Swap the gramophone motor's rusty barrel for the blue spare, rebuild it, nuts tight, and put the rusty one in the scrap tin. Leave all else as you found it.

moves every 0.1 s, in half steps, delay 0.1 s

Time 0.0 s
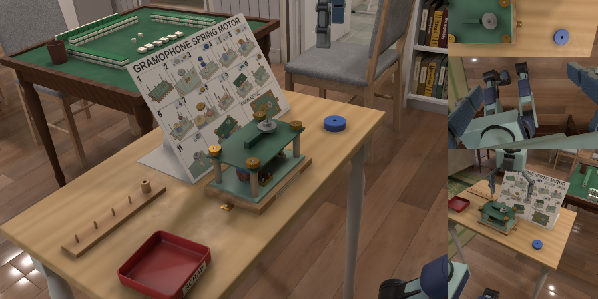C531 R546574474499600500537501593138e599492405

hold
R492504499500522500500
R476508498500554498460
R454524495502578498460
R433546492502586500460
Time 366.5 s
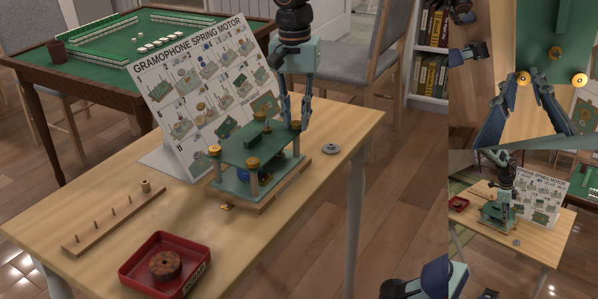C531 R528619472500600500410500544025e580497423

R500500502500618500500
R500500502502620500500
R500500502502620500500
R500498502502620500500
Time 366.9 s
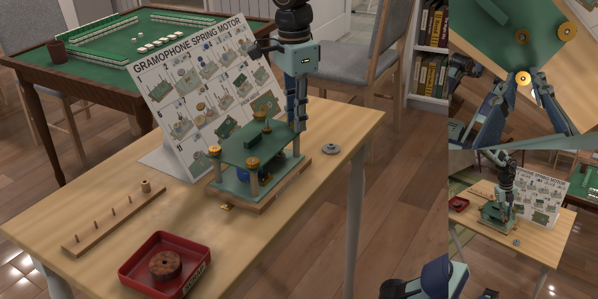C531 R528619472500600500479500598025e577497421

R500498502502622500500
R500498502502618500500
R500498504502620502500
R500498504502620502500
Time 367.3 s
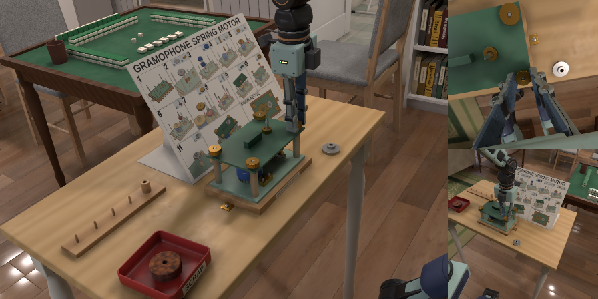C531 R528619471500600500564500577025e575497419

R502498504502620500500
R502498504502618500500
R502498504502620500500
R502498504502620500500
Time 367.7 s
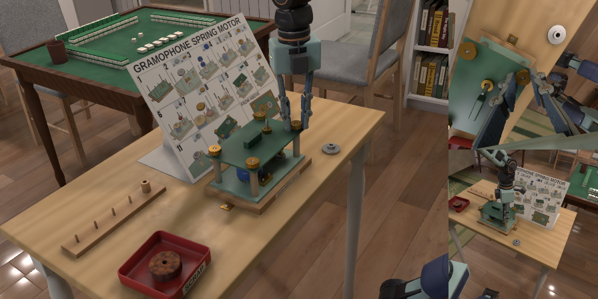C531 R528619471500600499600500498025e572498416

R502498504502620500500
R502498504504620500500
R502498504504622500500
R504496504502622500500
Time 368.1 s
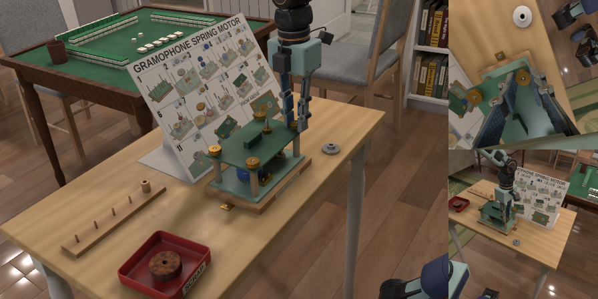C531 R527619471500600499561500421025e569498414

R504496504502618500500
R504496504504620500500
R504496504504614500512
R504496504502574500500
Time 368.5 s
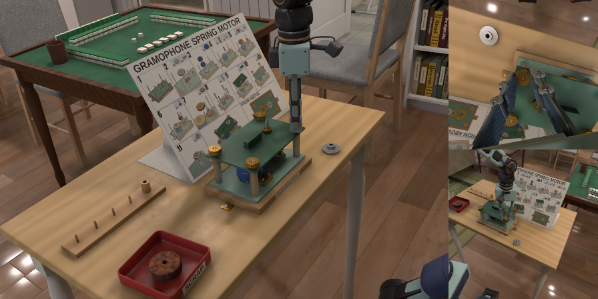C531 R527619471499600499477499403025e565499410

R500496502502518498500
R498500500500454498500
R498502498500406498500
R502500502500386500500
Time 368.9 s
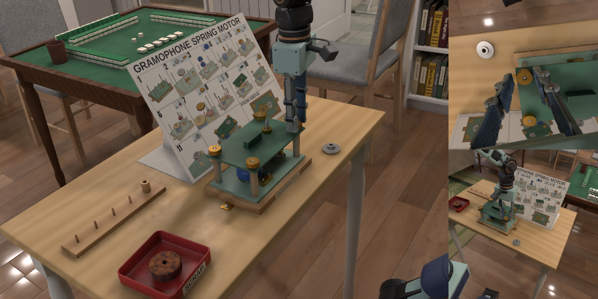C531 R528619472500600500460500408037e564500409

R500500500498378500500
R500500500498380500500
R500500500500380500500
R500500500500378500500
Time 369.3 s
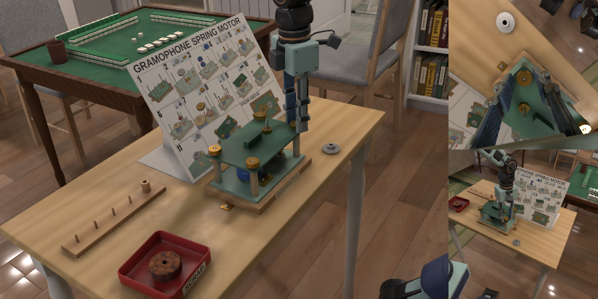C531 R528619472500600500545500411037e569498413

R500502498498380498500
R500500500498380498500
R500500500498382500500
R500500500498382500500
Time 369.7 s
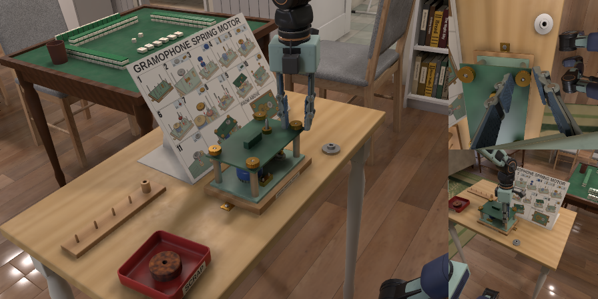C531 R528619472500600500598500481037e572498416

R500500500500380500500
R500500500500382500500
R500500500500380498500
R500500500498378498500
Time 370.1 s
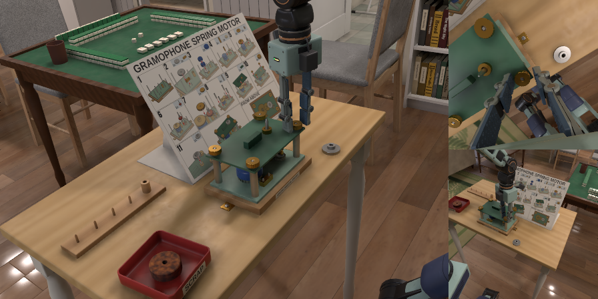C531 R528619472500600500577500564037e575497418

R500500498498380500500
R500500500498382500500
R500500500500380500500
R500502500500378500500
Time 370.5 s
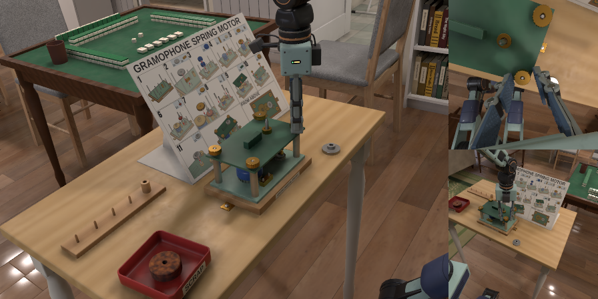C531 R528619472500600500498500600037e577497421

R500500500500380500500
R498500500498380500500
R500500500498382498500
R500500500500380500500
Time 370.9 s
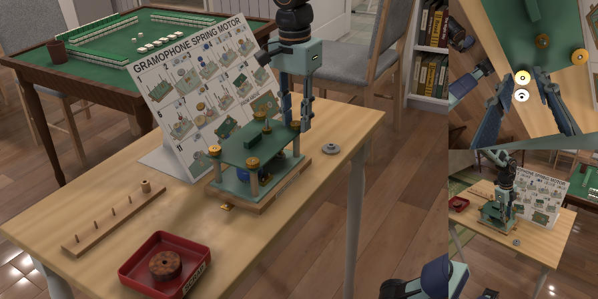C531 R528619472500600500420500560037e579497423

R500500500500388500479
R500500500500428500500
R500500500500482500500
R500500498500546500500
